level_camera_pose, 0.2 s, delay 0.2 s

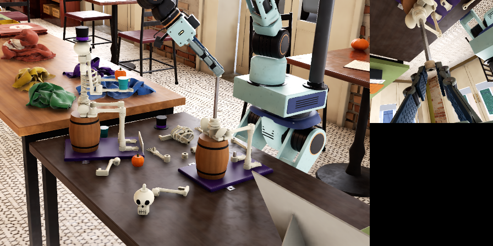R 109 385 1470, 70 71 0, 0 0 100, 20. Base. Camera 741, 2 36 93, 100 -4 0
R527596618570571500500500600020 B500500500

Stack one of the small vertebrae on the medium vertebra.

R527598618570571500500500600000
